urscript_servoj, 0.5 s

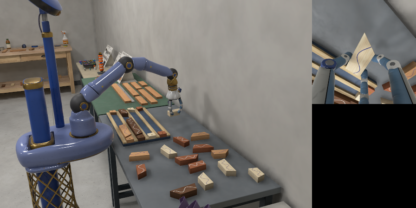R joints -14 52 -4 62 4 62 91, 661 126 109, 6 2 -100, 15 -99 -1, 50, tips 0 -41 151, 24 15 150, -25 15 150. Torso joints 583. Base. Camera -66 -1655 807, 30 90 -32, 94 -33 -3
servoj([-0.2396, 0.9146, -0.0695, 1.0796, 0.0707, 1.0903, 1.5878])
rq_move(166)
set_thumb([0.000, -0.041, 0.151])
set_index([0.024, 0.015, 0.150])
set_middle([-0.025, 0.015, 0.150])
set_torso([0.583])
set_base([0.000, 0.000, 0.0000])

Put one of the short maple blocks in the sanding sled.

servoj([-0.3977, 0.8013, 0.0803, 1.3070, -0.0421, 1.0064, 1.2568])
rq_move(193)
set_thumb([0.000, -0.036, 0.150])
set_index([0.023, 0.011, 0.149])
set_middle([-0.024, 0.012, 0.149])
